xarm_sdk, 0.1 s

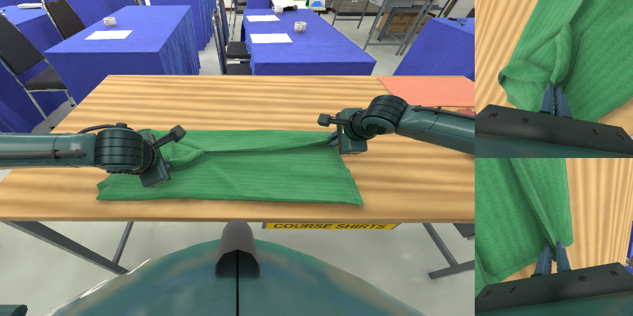R 535 -290 828, 54 -1 -84, 84 1 54, 10. L 432 195 838, 55 6 -83, -75 -40 -53, 4. Base. Head 0 48. Camera 108 0 1226, 67 0 -74, 0 -100 0
right.set_servo_cartesian([535.3, -290.1, 828.1, 147.0, 0.9, 90.0])
right.set_gripper_position(78)
left.set_servo_cartesian([432.2, 194.8, 837.8, -147.6, -10.4, -68.3])
left.set_gripper_position(32)
base.move(0.0, 0.0, 0.0)
head.move(0.0, 48.1)

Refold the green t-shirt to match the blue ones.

right.set_servo_cartesian([533.2, -290.2, 829.2, 146.9, 0.9, 90.0])
right.set_gripper_position(106)
left.set_servo_cartesian([429.6, 193.9, 838.8, -147.6, -10.4, -68.3])
left.set_gripper_position(102)
